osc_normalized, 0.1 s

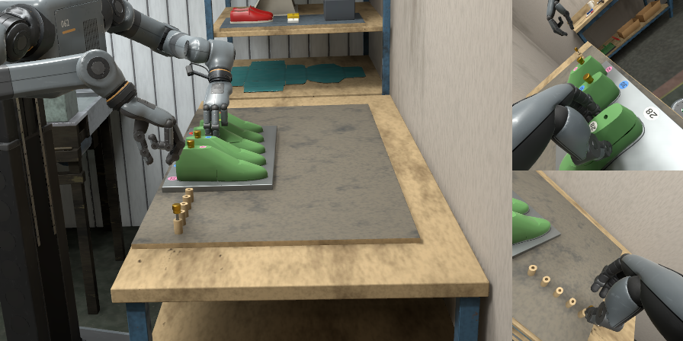R 472 -322 168, 0 0 -100, 94 35 0, 25, tips 16 26 124, 25 68 125, 6 68 124, -13 40 67. L 413 141 83, 0 -1 -100, -24 97 -1, 35, tips 17 -19 123, 26 -70 125, 6 -72 124, -13 -42 57. Base. Camera 1127 -1660 634, -30 90 -32, 95 30 -4

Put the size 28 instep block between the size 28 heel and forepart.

[0.000, 0.000, 0.000, 0.000, 0.000, 0.000, 0.47, 0.000, 0.000, 0.000, 0.000, 0.000, 0.000, 0.000, 0.000, 0.000, 0.000, 0.000, 0.000, 0.001, -0.003, -0.008, 0.000, 0.000, 0.000, 0.58, 0.000, 0.000, 0.000, 0.000, 0.000, 0.000, 0.000, 0.000, 0.000, 0.000, 0.000, 0.000, 0.000, 0.000, 0.000]
